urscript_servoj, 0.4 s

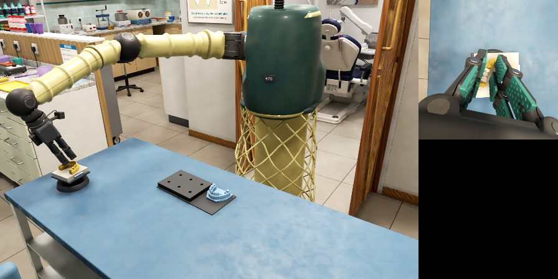R joints 100 38 54 41 127 97 23, 887 -543 102, -33 17 -93, 44 90 0, 16. Torso joints 682. Camera 1625 325 611, -83 -37 -42, -39 92 -4
servoj([1.7524, 0.6708, 0.9358, 0.7171, 2.2147, 1.6969, 0.3954])
rq_move(219)
set_torso([0.682])

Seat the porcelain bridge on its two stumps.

servoj([1.9230, 0.7571, 0.9130, 0.9541, 2.1070, 1.5529, 0.5240])
rq_move(103)
